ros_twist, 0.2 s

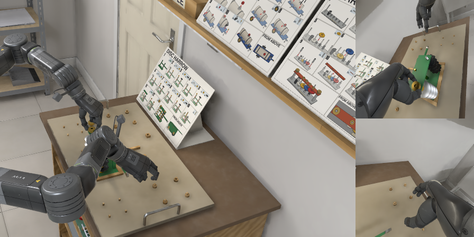R 562 -242 152, 29 30 -91, 71 -71 0, 69, tips 15 5 124, 24 89 125, 6 89 125, -10 41 66, -21 39 60. L 482 51 154, 0 1 -100, -73 69 1, 10, tips 16 -30 124, 15 -66 125, 7 -43 67, -9 -40 59, -21 -40 53. Base. Camera 64 -1255 1157, 43 71 -56, 88 -46 9

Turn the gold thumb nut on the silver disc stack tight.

right_twist: {linear: {x: 0.000, y: 0.000, z: 0.000}, angular: {x: 0.00, y: 0.00, z: 0.00}}
right_gripper: {position: 0.070}
right_thumb: {thumb_x: 0.000, thumb_y: 0.000, thumb_z: 0.000}
right_index: {index_x: 0.000, index_y: 0.000, index_z: 0.000}
right_middle: {middle_x: 0.000, middle_y: 0.000, middle_z: 0.000}
right_ring: {ring_x: 0.000, ring_y: 0.000, ring_z: 0.000}
right_little: {little_x: 0.000, little_y: 0.000, little_z: 0.000}
left_twist: {linear: {x: -0.001, y: 0.003, z: -0.003}, angular: {x: 0.02, y: 0.03, z: -1.59}}
left_gripper: {position: 0.000}
left_thumb: {thumb_x: 0.000, thumb_y: 0.000, thumb_z: 0.000}
left_index: {index_x: 0.000, index_y: 0.000, index_z: 0.000}
left_middle: {middle_x: 0.000, middle_y: 0.000, middle_z: -0.009}
left_ring: {ring_x: -0.005, ring_y: -0.005, ring_z: -0.008}
left_little: {little_x: -0.003, little_y: 0.001, little_z: -0.010}
cmd_vel: {linear: {x: 0.000, y: 0.000}, angular: {z: 0.00}}
